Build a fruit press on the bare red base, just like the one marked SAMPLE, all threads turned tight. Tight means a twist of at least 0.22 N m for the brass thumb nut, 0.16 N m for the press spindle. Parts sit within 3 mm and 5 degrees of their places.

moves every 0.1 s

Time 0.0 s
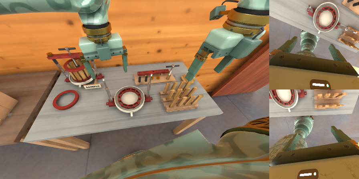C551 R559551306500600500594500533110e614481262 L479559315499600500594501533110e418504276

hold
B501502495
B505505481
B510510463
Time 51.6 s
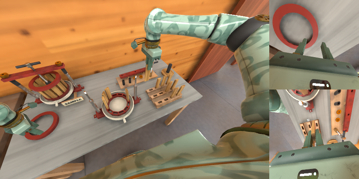C551 R518581356501600501457500590011e586527324 L369635284500600500582500442050e369552217

R449477500
R447484498
R445491494
R445495490
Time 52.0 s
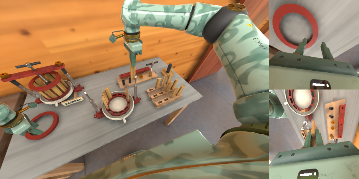C551 R496575354501600501457500590011e566522328 L369635284500600500582500442050e369552217

R446496487
R445496485
R447499485
R455513487
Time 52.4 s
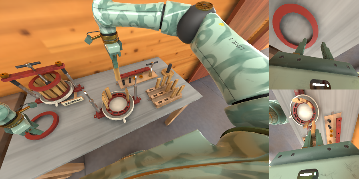C551 R473574348501600501457500590011e545521326 L369635284500600500582500442050e370552217

R466528490e469515495
R482541495e483522499
R494548498e494527502
R498549499
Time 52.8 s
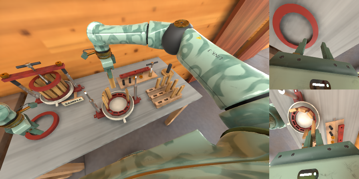C551 R466592346501600501457500590011e535530325 L369635284500600500582500442050e369552217

R498544498
R497534498
R497523498
R499512499
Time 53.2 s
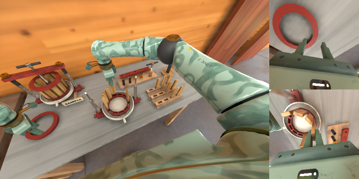C551 R464605345500600501457500590011e533539325 L369635284500600500582500442050e370552217

hold
hold
hold
R500504500
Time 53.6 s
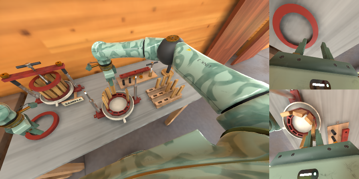C551 R464605345500600501457499590011e533540325 L369635284500600500582500442050e370552217

R500508500
R500510499
R501510499
R501510500
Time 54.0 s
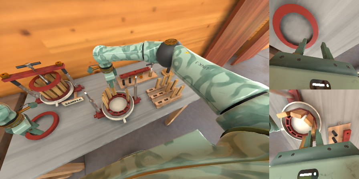C551 R464610345500600501457499590011e533542324 L369635284500600500582500442050e370552217

R500510500
R500509500
R500509500
R500509500
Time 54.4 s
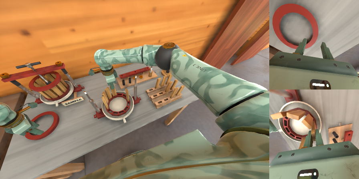C551 R464614345500600501457500590011e532545324 L369635284500600500582500442050e370552217

R500509499
R500505499
hold
hold
R501500500500500500517
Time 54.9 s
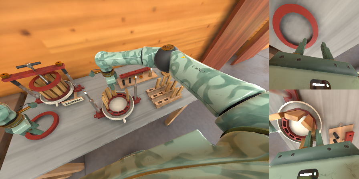C551 R464616345500600501457499590011e532546324 L369635284500600500582500442050e369552217

R500500500
R500500500
hold
R501494500
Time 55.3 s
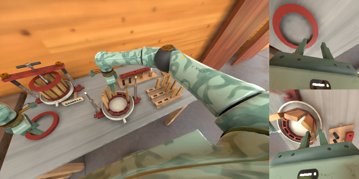C551 R464616345500600501457499590028e532547323 L369635284500600500582500442050e370552217

R501485500
R501473500
R501462499e504475503
R510461502e512473505
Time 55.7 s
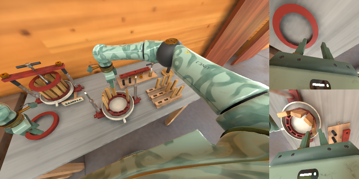C551 R464606345500600501457499590028e533540325 L369635284500600500582500442050e370552217

R526468508
R541480512
R550491515
R553498515
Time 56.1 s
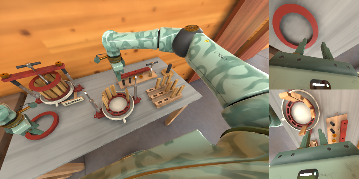C551 R479597350500600501457499590028e548534328 L369635284500600500582500442050e369552217

R552500515
R553500515
R553501515
R553501515
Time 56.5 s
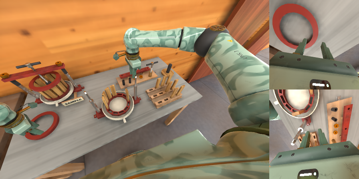C551 R500597357500600501457499590028e568534329 L369635284500600500582500442050e369552217

R553501515e540499493
R552501515
R552502515
R551507514
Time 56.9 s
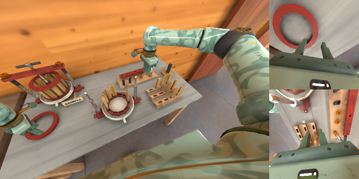C551 R522597364500600501457499590028e584535325 L369635284500600500582500442050e369552217

R549514513
R544521512
R536524511
R527523508
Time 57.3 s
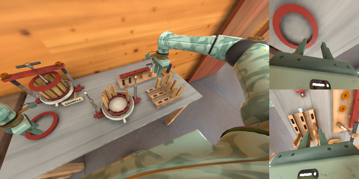C551 R540605370500600500457500590028e594540321 L369635284500600500582500442050e369552217

R519517505
R512510503
R505504501
R501501500
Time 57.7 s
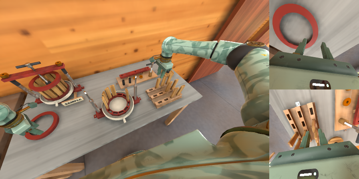C551 R546610371500600500457500590028e597542320 L369635284500600500582500442050e369552217

hold
hold
R500507499
R500516499
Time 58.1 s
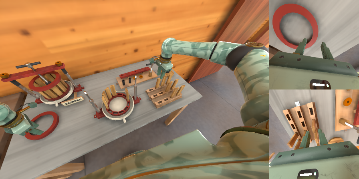C551 R546613371500600500457500590028e596543320 L369635284500600500582500442050e369552217

R500522499
R500524499
R501520499
R501515500
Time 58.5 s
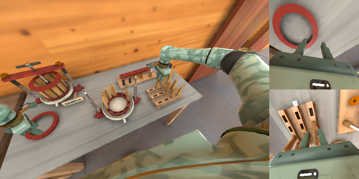C551 R546622371500600500457500590028e595548320 L369635284500600500582500442050e369552217

R500508500
hold
hold
R500499499500500500472
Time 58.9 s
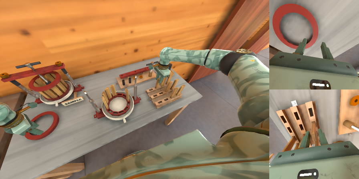C551 R546623371500600500457500590026e595549321 L369635284500600500582500442050e369552217

hold
hold
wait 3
R500489500
R500478500e503488500
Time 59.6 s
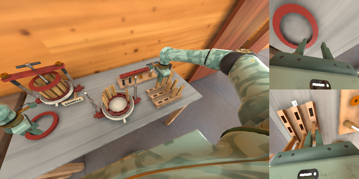C551 R545622371500600500457500590011e595548320 L369635284500600500582500442050e369552217

R500468500e504482500
R498464498
R490462496500501500500
R481462494500503500500
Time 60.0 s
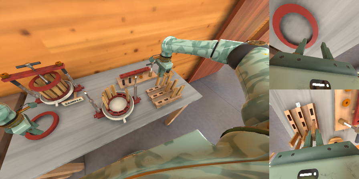C551 R544608371500600501458499591011e596541320 L369635284500600500582500442050e369552217

R470464491500505500500
R461466488499506500500
R457466487499507500500
R457466486500507500500
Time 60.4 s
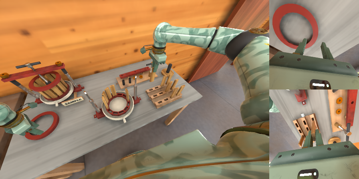C551 R530593366500600501466499594011e589533324 L369635284500600500582500442050e369552217

R457466486500507500500e471475508
R457467486500508500500
R455471486500509500500
R452477485500510500500
